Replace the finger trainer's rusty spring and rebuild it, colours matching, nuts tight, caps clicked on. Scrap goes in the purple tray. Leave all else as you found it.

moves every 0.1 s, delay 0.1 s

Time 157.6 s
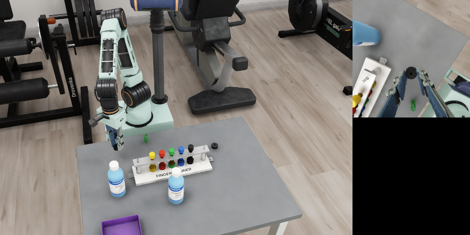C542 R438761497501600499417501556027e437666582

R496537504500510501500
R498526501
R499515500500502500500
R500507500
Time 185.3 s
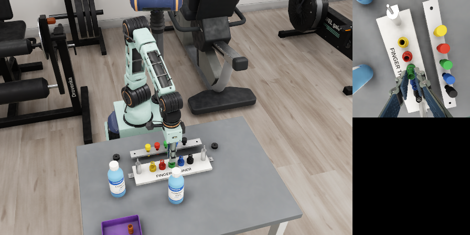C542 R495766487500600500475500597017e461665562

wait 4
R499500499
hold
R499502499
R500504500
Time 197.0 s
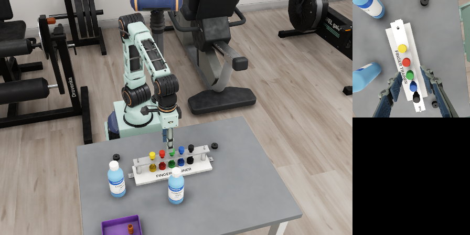C542 R491748488500600500473500596050e456664567

hold
R488500503500498500500
R468500507500495500500e483499513
R453499509500493500500e477500519
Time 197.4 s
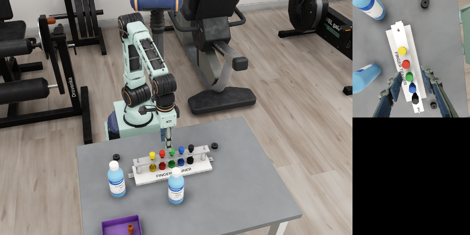C542 R489748488500600500471500596050e455664568

R450500510500492500497e479501520
R449501510500491501500
R449502511500490501500
R451506510500490501500
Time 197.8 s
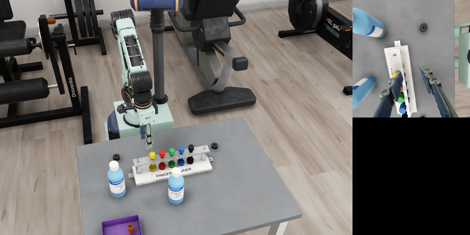C542 R467748492501600500460500591047e446664577

R452511510500491501500
R454518509500491501500
R458526508500491501500
R467533507500492501500
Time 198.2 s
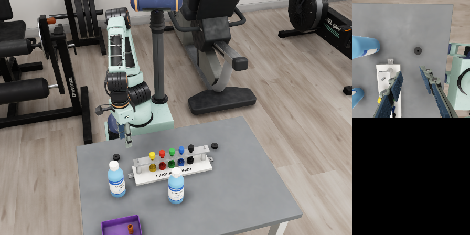C542 R447752497501600500447501585047e440666583

R479536504500494501500
R489531502500496501500
R495521501500498501500
R499511501
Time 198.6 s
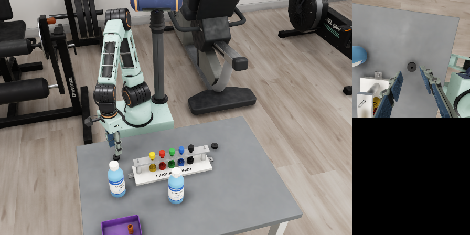C542 R436767499500600500439500579047e441665581

R500504500500499500500
hold
hold
R500501500
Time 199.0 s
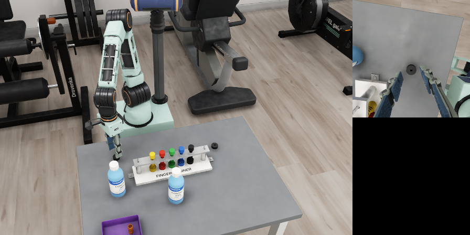C542 R436770499500600500438500578047e442665579

R500503500
R500507500
R500513500
R500516500
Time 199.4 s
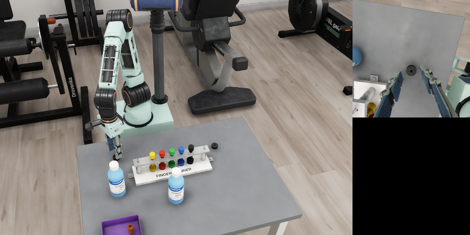C542 R436772499500600500438500578047e443665579

R501514500
R500510500
hold
R500501500
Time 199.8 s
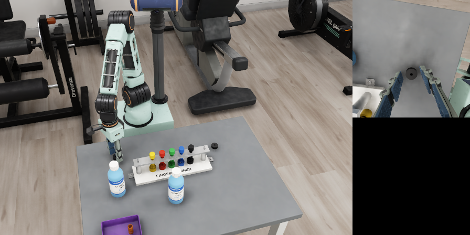C542 R436777499500600500438500578047e445664575

hold
R500500500500500500470
hold
hold
hold
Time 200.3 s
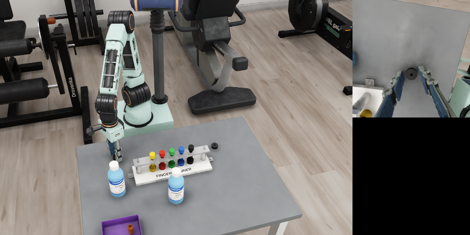C542 R436777499500600500438500578033e445664575

hold
hold
hold
hold
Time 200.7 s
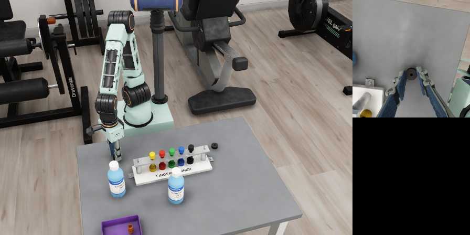C542 R436777499500600500438500578028e445664575

R500494500
R501486500500498500500
R502475498500493500500
R505465496500487500500
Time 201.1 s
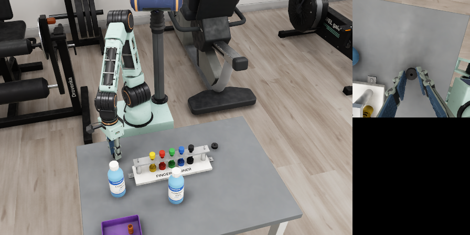C542 R436773499500600500436500577028e444665577

R511459491500482500500
R518458486500478500500
R526465479501476500500
R532473473501475500500
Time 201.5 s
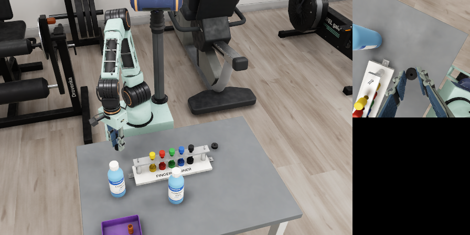C542 R442756494500600499417500556028e441665581

R536483469500476500500
R537491469500478499500
R532498474500483499500
R525502480499489499500
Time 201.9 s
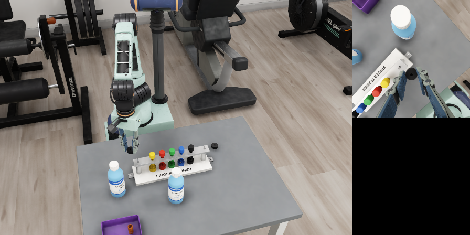C542 R457749481500600501403500525028e450664569

R514506489499494500500
R504507496
R500506499
hold
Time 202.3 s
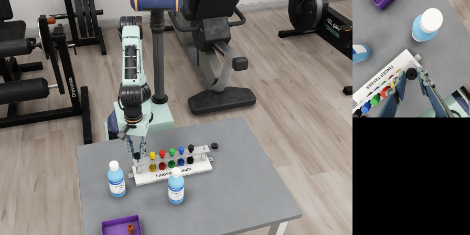C542 R462751477500600500401500517028e456665563

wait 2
R500501500
R500503500
R500505500
R500505500
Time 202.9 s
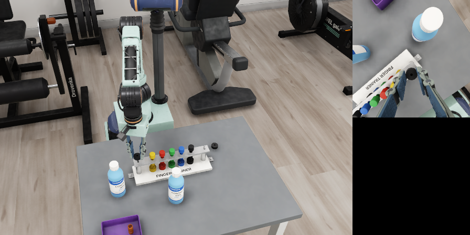C542 R462752477500600500402500517028e456665563

R500505500
R500505500
R500505500
R500505500
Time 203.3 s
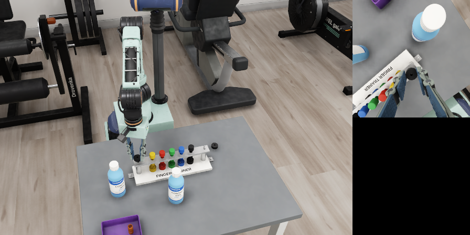C542 R462755477500600500402500517028e457665563

R500505500
R500505500
R500504500
R500500500
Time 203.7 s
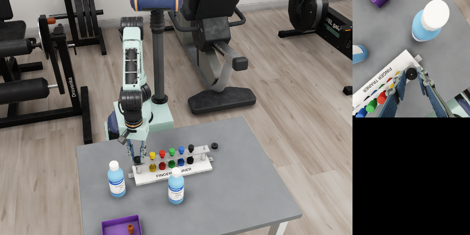C542 R462757477500600500402500517028e457665562

hold
hold
hold
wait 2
R500500499500514500500
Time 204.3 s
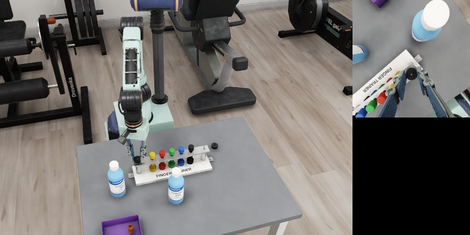C542 R462757477500600500402500517028e457665562

R500501499500529500500
R500501499500542500500
R500501499500550500500
R500501499500555500500
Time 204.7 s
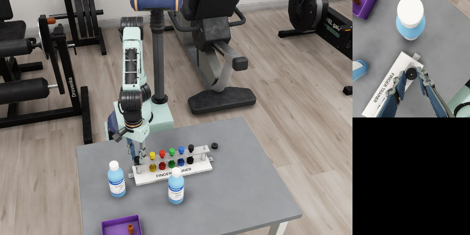C542 R462757477500600500415500552028e457665562

R500501499500556500500
R500501499500556500500
R500501499500556500500
R500501499500555500500
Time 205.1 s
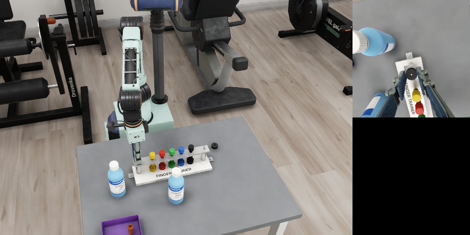C542 R461757478500600500480500598028e457665563

R500501498500555500500
R500501498500556500500
R500501498500556500500
R500501498500556500500
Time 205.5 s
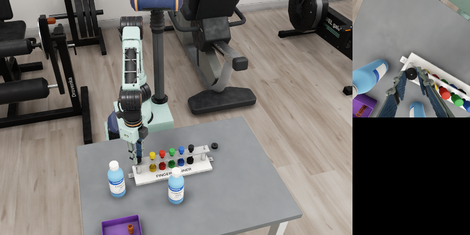C542 R462757478500600500558500581028e457665563

R500501498500555500500
R499501498500556500500
R499501498499556500500
R499501498499555500500
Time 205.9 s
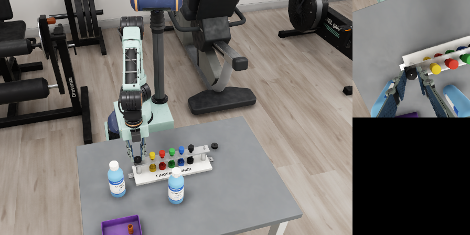C542 R462757478500600501599500512028e457665563

R499501498500556500500
R499501498500556500500
R499501498500556501500
R499501498500556501500
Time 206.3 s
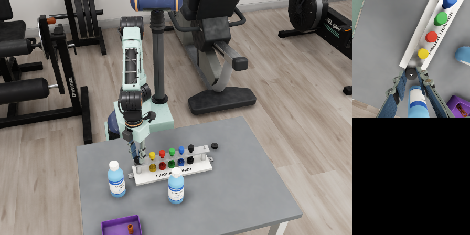C542 R462757478501600501577500436028e457665563

R499501498500556501500
R499501498500556501500
R499501498500555501500
R499501498500556500500
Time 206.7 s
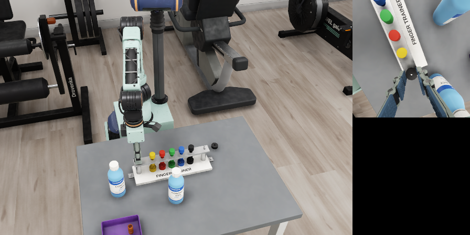C542 R463757478500600500504500400028e457665563

R499501499500556500500
R499501499500556500500e505500499
R499501499500554500500
R499501499501549500500
